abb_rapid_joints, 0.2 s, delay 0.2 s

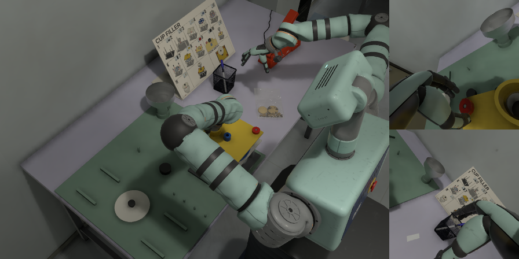R joints 80 100 -81 115 -113 49 -160, 487 -370 1002, -1 0 -100, 98 17 -1, 81, tips 13 -10 103, 18 89 104, 3 90 105. L joints 116 29 -105 106 103 -96 162, 468 16 962, -1 0 -100, -87 -49 1, 39, tips 13 -13 104, 20 -65 106, 5 -65 105. Torso joints 248. Base. Camera -29 643 1993, 40 -49 -78, -78 -62 -1
T_ROB_R: MoveAbsJ [80.4,100.2,-80.8,115.4,-112.5,49.1,-160.3], vmax, fine, tool0;
T_ROB_R: g_MoveTo 80.6;
T_ROB_R: Set_thumb [12.6,-10.4,103.3];
T_ROB_R: Set_index [17.8,89.0,104.3];
T_ROB_R: Set_middle [3.4,89.6,105.3];
T_ROB_L: MoveAbsJ [116.2,29.3,-104.9,105.8,103.4,-96.4,161.5], vmax, fine, tool0;
T_ROB_L: g_MoveTo 39.1;
T_ROB_L: Set_thumb [12.8,-13.2,104.2];
T_ROB_L: Set_index [20.1,-64.9,105.6];
T_ROB_L: Set_middle [5.5,-65.0,105.5];
Set_torso [247.7];
Set_base [0.0,0.0,0.0];

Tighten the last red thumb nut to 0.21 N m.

T_ROB_R: Set_thumb [12.6,-10.3,103.3];
T_ROB_L: MoveAbsJ [114.5,27.8,-106.2,105.2,101.6,-95.8,163.3], vmax, fine, tool0;
T_ROB_L: Set_thumb [12.6,-13.3,104.2];
T_ROB_L: Set_index [20.1,-65.3,105.5];
T_ROB_L: Set_middle [5.1,-65.9,105.5];
